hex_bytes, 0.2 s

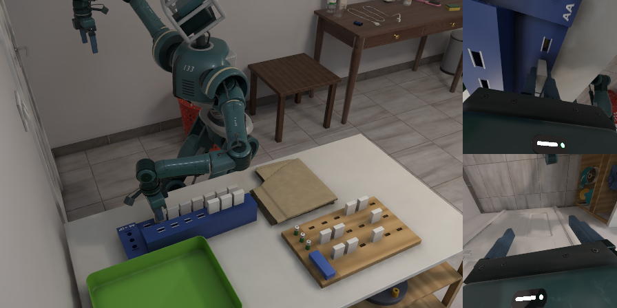R -575 724 1667, 0 100 0, 56 0 -83, 110. L -244 1078 1055, 10 99 5, -45 0 89, 15. Base. Camera 1141, 0 61 79, 100 0 0

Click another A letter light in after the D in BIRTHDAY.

80080080080080080000080980184D800800800FDB800800800
